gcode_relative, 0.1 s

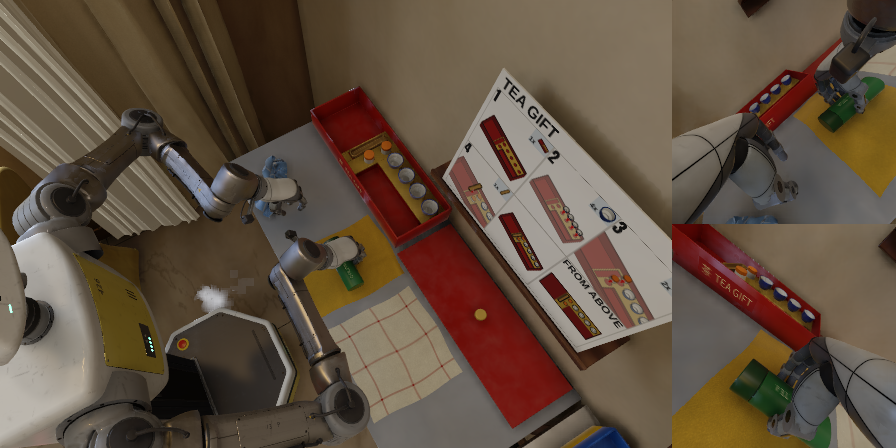R 587 9 41, 0 0 -100, 100 1 0, 46, tips 12 13 134, 25 75 136, 6 75 135, -12 74 132. L 522 186 103, 0 -1 -100, -99 17 0, 19, tips 15 -26 134, 16 -75 136, 7 -47 80, -10 -43 71. Base. Camera 448 -347 1169, 14 37 -92, 88 -48 -6

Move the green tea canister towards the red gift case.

T1 G91 G1 X0.0 Y0.0 Z-1.0 A0.0 B0.0 C0.0 S31.4
T1 M100 (thumb) -1.0 1.0 -0.1
T2 G91 G1 X0.0 Y0.0 Z0.0 A0.0 B0.0 C0.0 S19.3
